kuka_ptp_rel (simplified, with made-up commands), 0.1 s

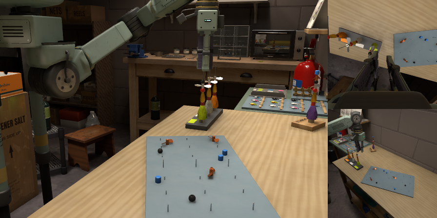R joints -58 113 65 98 62 109 130, 666 21 204, 0 0 -100, 0 -100 0, 22. Torso joints 602. Base. Camera 597 -918 310, -5 97 -25, 100 5 0

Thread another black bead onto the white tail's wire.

PTP_REL {A1 2.58, A2 0.82, A3 0.79, A4 0.19, A5 -0.79, A6 -0.82, A7 -2.26}
SET_torso({t1 -0.9})
